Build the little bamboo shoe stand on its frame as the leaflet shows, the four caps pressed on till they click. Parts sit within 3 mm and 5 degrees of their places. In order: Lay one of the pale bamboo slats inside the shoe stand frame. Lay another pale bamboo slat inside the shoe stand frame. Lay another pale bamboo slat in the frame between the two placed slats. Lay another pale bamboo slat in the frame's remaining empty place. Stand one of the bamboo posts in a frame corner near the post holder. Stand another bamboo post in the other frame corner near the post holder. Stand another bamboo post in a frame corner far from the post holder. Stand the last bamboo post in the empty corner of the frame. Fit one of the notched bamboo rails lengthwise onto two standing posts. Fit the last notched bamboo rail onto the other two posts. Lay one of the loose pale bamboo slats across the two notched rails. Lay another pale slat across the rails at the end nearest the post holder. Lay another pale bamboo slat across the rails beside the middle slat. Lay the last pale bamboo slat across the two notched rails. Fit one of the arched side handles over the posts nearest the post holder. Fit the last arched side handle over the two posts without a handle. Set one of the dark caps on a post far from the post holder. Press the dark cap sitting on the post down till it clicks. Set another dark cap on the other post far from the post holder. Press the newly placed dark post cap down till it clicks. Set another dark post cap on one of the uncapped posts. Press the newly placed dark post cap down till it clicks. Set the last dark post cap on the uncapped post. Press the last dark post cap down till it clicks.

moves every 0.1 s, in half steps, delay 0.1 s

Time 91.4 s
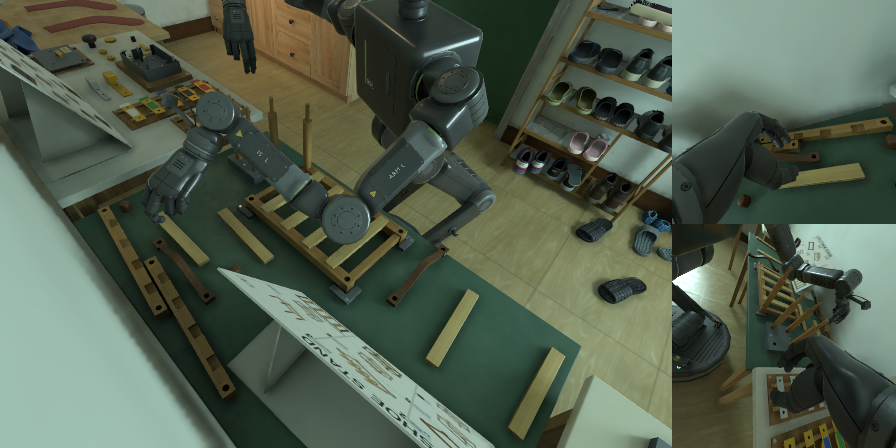C549 R446615497500600500527500404034t514522625i524571625m507572625r490540566l479539560e481588578 L425631369472596496546517587035t516478625i524428626m507429625r490460566l478461559e514627363

R494508508
hold
hold
R502498497
hold
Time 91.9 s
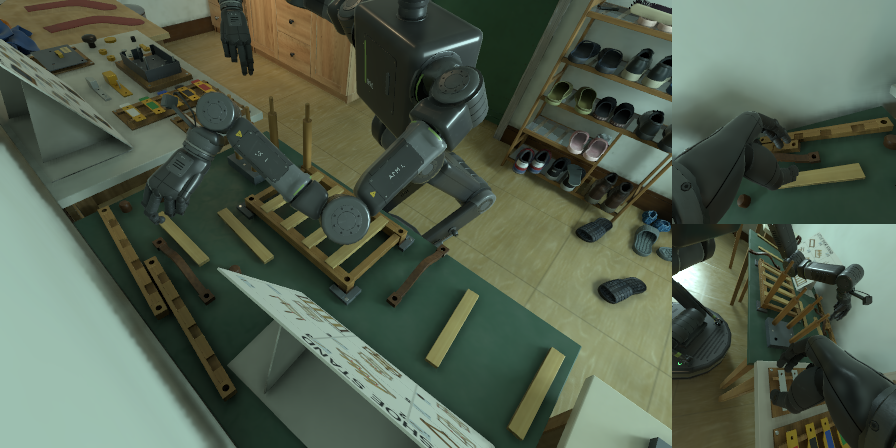C549 R445616498500600500527500404034t514522625i524571625m507572625r490540566l479539560e481588578 L425631369472596496546517587035t516478625i524428626m507429625r490460566l478461559e514627363

B501503500
B503512501
B506527501
B509543502
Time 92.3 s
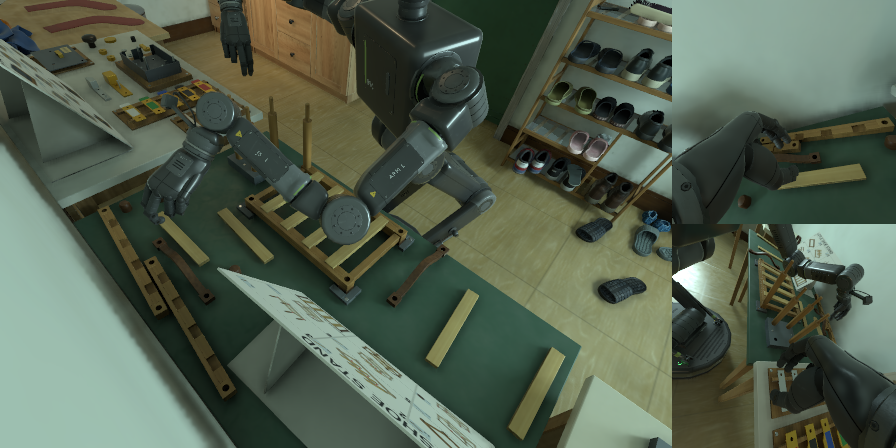C549 R445617496500600499527499404034t514522625i524571625m507572625r490540566l479539560e481588573 L426631367472596496546517587035t516478625i524428626m507429625r490460566l478461559e516627358

B511553502
B511556503
R502498501 B510551503
B509541502
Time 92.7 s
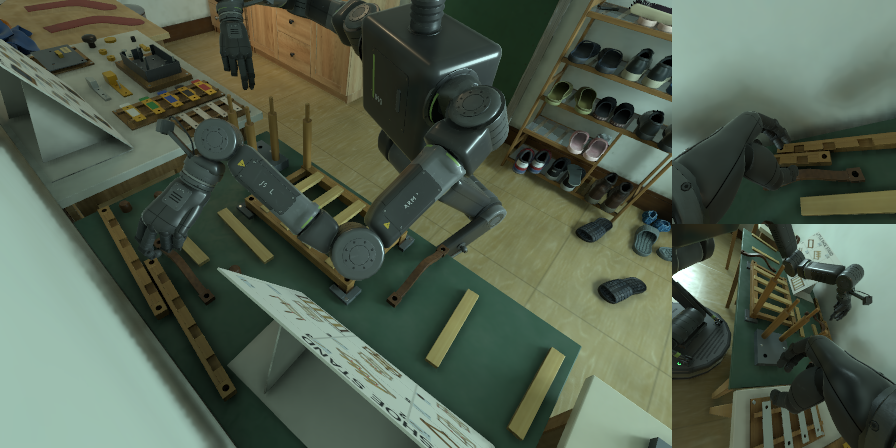C549 R450616471500600500528500404034t514522625i524571625m507572625r490540566l479539560e485588550 L432632342472596497545516588035t516478625i524428626m507429625r490460566l478461559e521627336

B506527501
hold
hold
hold
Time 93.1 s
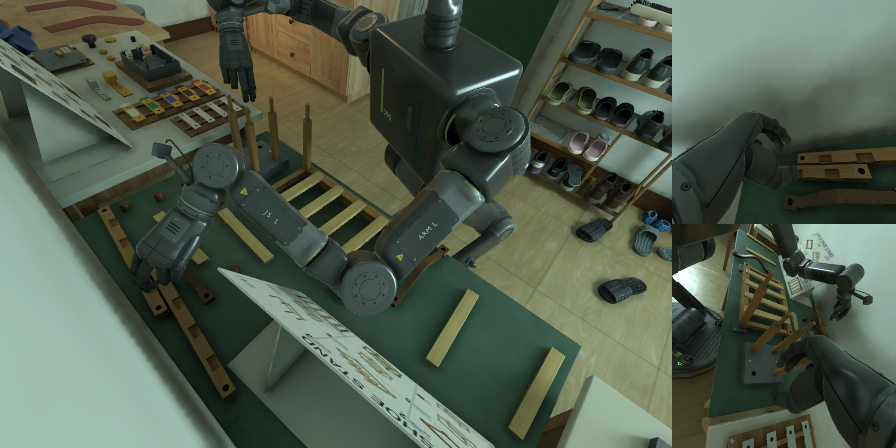C549 R452616461500600500528500404034t514522625i524571625m507572625r490540566l479539560e487587543 L434632332472596497545516588035t516478625i524428626m507429625r490460566l478461559e522627329

hold
hold
hold
hold
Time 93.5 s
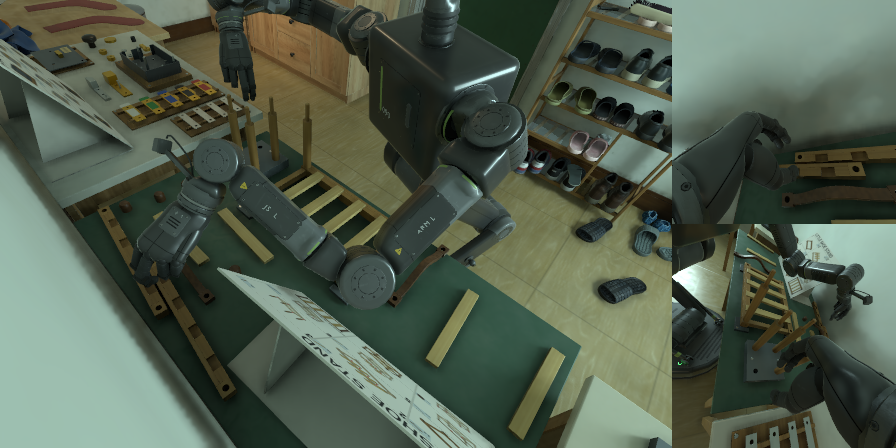C549 R452616463500600500528500404034t514522625i524571625m507572625r490540566l479539560e487588543 L433631334472596496545517588035t516478625i524428626m507429625r490460566l478461559e523627329

hold
hold
hold
L503498500
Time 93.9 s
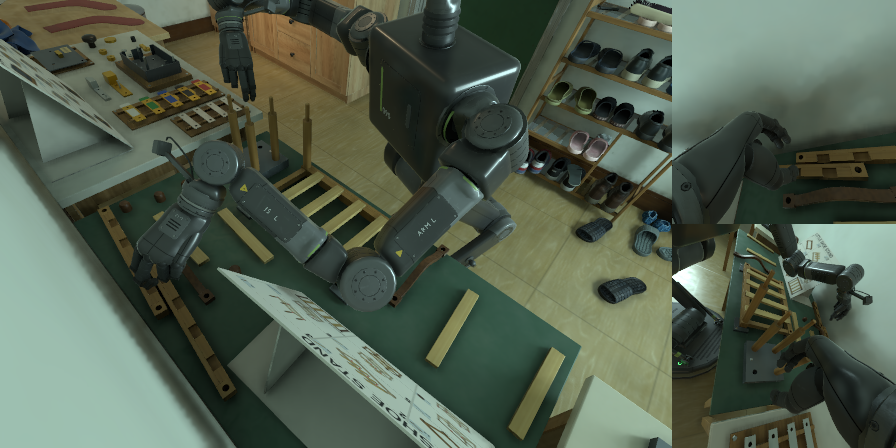C549 R452616463500600500528500404034t514522625i524571625m507572625r490540566l479539560e487588543 L434631334472596496545517588035t516478625i524428626m507429625r490460566l478461559e522627329

L504496508500504500500
L505494519501508498500
L507490539501516496500
L509486556501522496500
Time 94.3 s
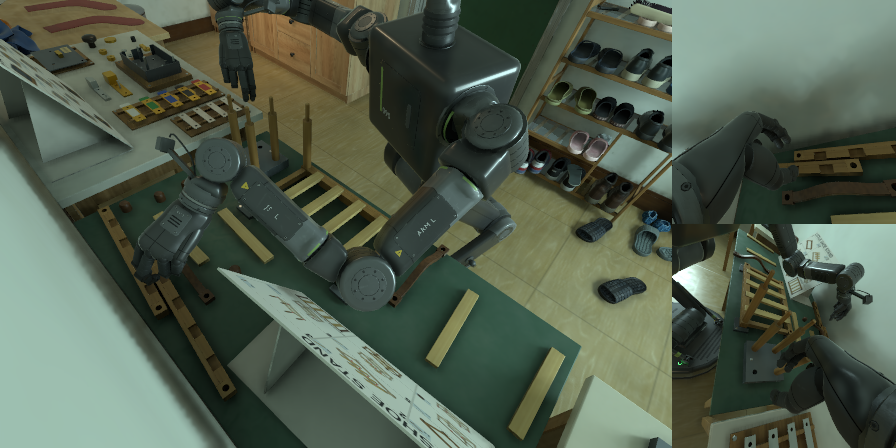C549 R452616463500600500528500404034t514522625i524571625m507572625r490540566l479539560e487588543 L434631337473596498550516585035t516478625i524428626m507429625r490460566l478461559e522627330

L511480576499530494500
L515478589499536492500e484492513
L518476596499538492500e482476501
L519476598499540492500e479462491
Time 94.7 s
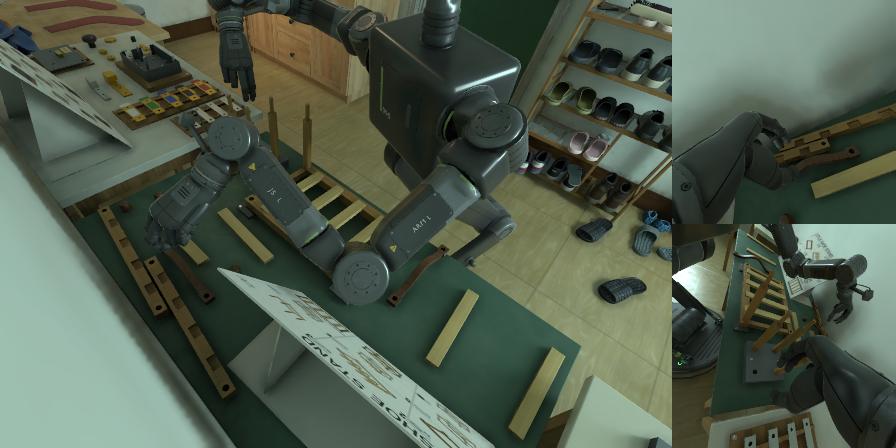C549 R452616463500600500528500404034t514522625i524571625m507572625r490540566l479539560e487588543 L437627355478598503569513572035t516478625i524428626m507429625r490460566l478461559e519625332

L520478596499540492500e478456492
L523476596499540492500e475448493
L525474597498540493500e473436491
L526474595498540493500e472426490
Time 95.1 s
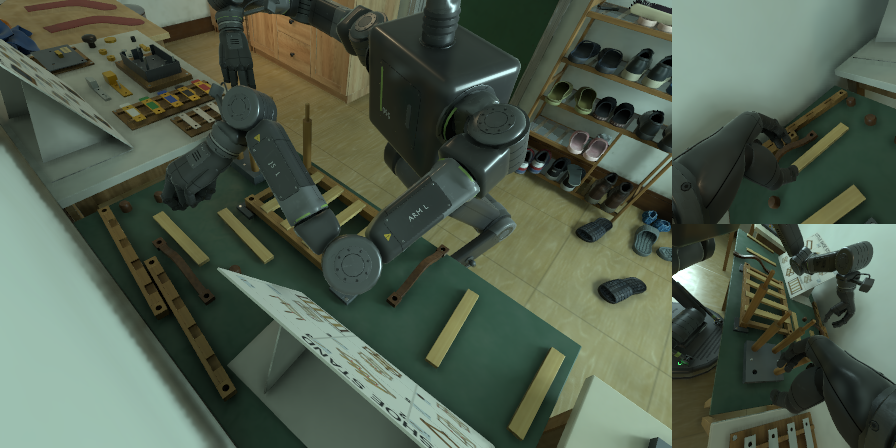C549 R452616463500600500528500404034t514522625i524571625m507572625r490540566l479539560e487588543 L441623375485599506586510549035t516478625i524428626m507429625r490460566l478461559e514615330

L527474594498538493500e471420495
L530474593496538492500e470414502
L532472595496540492500e470412512
L532470595495540493500e472434526
